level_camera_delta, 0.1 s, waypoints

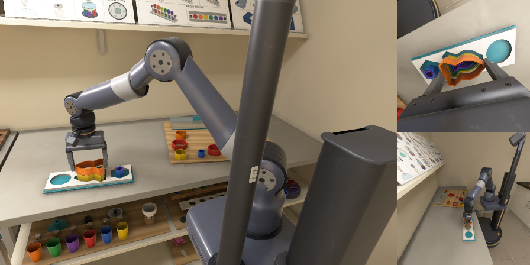R -344 496 714, 0 100 0, -96 0 -29, 93. Base. Camera 558, 3 44 90, 100 -7 0

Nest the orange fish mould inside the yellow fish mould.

R500507499500501500499 B500499500
